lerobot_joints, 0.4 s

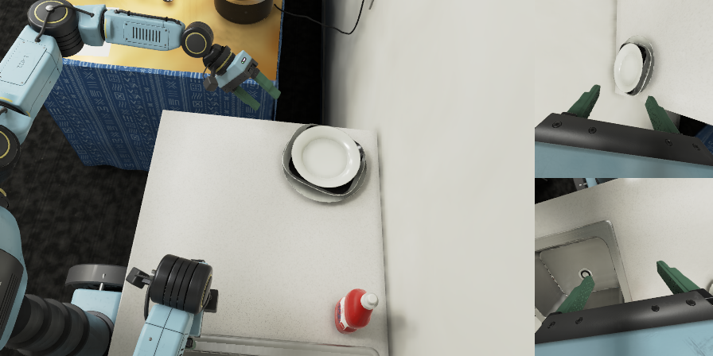R joints 99 10 -84 88 -81 98 -101, 421 18 1120, 0 0 -100, 0 100 0, 110. L joints 57 89 -61 89 122 -34 51, 513 532 1084, 79 -30 -54, -51 18 -84, 80. Torso joints 326. Camera 505 -106 1924, 3 45 -89, 99 7 7
{"right_j1.pos": 99.4, "right_j2.pos": 9.8, "right_j3.pos": -83.5, "right_j4.pos": 87.9, "right_j5.pos": -80.9, "right_j6.pos": 98.3, "right_j7.pos": -100.7, "right_grip.pos": 100, "left_j1.pos": 57.0, "left_j2.pos": 89.3, "left_j3.pos": -61.5, "left_j4.pos": 88.8, "left_j5.pos": 122.1, "left_j6.pos": -34.4, "left_j7.pos": 51.1, "left_grip.pos": 73, "t1.pos": 325.6}

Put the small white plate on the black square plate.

{"done": true}
